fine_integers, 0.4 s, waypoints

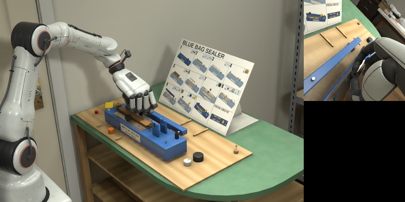R 610 99 81, 0 -1 -100, 26 -96 1, 7, tips 19 47 154, 29 86 157, 9 63 99, -14 58 88, -31 58 79. Base. Camera -321 -1293 960, 52 73 -44, 80 -60 -5
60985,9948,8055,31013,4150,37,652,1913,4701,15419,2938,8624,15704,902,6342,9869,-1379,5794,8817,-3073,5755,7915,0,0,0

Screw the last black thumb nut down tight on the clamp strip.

61010,10008,8049,31009,4151,37,1234,2432,4141,15410,2550,9048,15673,906,6343,9798,-1397,5782,8742,-3035,5760,7923,-12,-15,2
